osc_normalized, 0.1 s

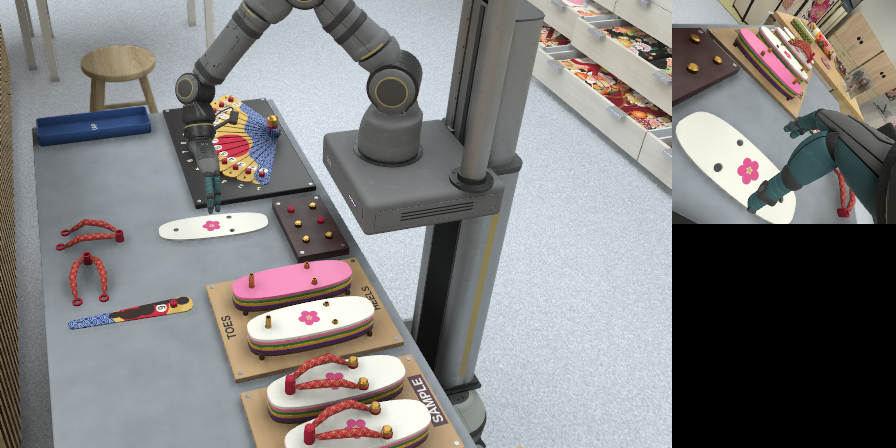R 439 -18 73, 1 2 -100, 7 100 2, 81, tips 13 -11 103, 18 89 104, 3 90 105. Base. Camera 645 1297 984, -28 -75 -60, -95 31 5

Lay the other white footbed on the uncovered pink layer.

[-0.001, 0.000, -0.046, 0.000, 0.000, 0.000, -1.00, 0.000, 0.000, 0.000, 0.000, 0.000, 0.000, 0.000, 0.000, 0.000, 0.000, 0.000, 0.000]
